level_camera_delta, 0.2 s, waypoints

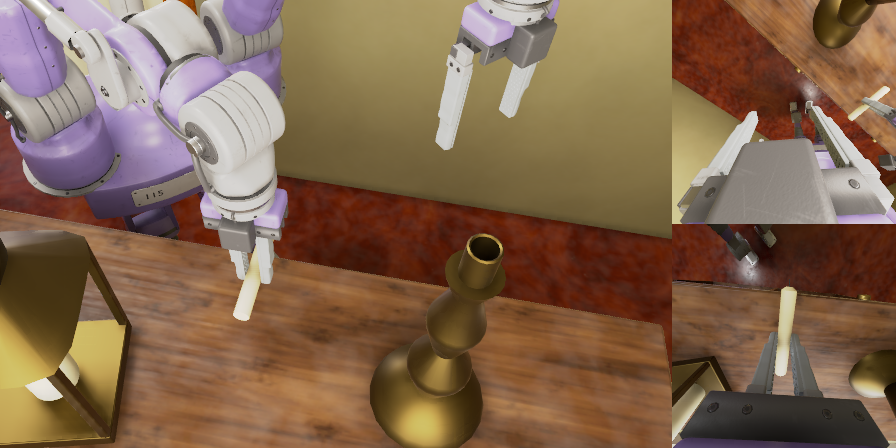R -80 599 380, 0 100 0, 98 0 -18, 17. L 162 428 464, 0 100 0, -83 0 -56, 80. Camera 654, 2 80 60, 100 -3 0

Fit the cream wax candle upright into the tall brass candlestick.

R503494499501502498483 L500500500
